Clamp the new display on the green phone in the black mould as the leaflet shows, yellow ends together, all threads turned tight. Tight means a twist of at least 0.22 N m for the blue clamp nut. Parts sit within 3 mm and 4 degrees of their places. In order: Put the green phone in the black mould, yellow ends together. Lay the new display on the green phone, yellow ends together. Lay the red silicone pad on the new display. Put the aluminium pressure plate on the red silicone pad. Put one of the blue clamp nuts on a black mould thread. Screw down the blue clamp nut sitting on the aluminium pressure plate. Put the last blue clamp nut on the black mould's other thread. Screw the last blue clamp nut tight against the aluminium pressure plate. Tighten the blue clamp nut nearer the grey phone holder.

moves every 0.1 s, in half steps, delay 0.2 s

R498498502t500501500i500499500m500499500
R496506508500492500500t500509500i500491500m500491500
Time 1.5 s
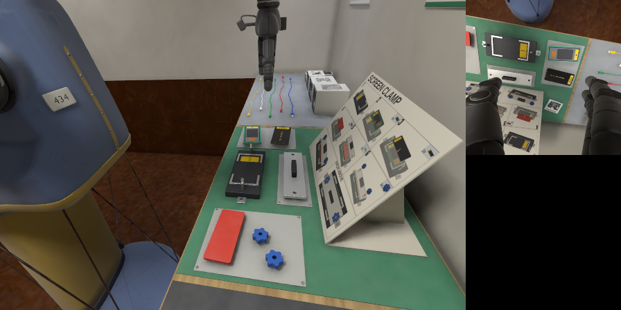C532 R524544435500600500510500600152t500408677i515590678m485590678e482434335

R492520518500478500500t500512500i500488500m500488500
R488530526500468500500t500511499i500489499m500489499
R486534528500464500500t500508499i500490499m500490499
R486534528500464498500t500507500i500489500m500489500
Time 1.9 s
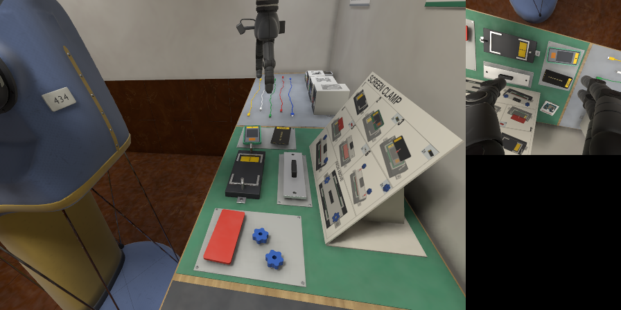C532 R523547438500600500499500600139t500418677i515580679m485580679e483435337

R486532528502464498500t500506500i500488500m500488500e506508524
R486534528502464500500t500506500i500488500m500488500
R486534528500464500500t500507500i500495500m500495500
R488534528500464500500t500508500i500495500m500495500
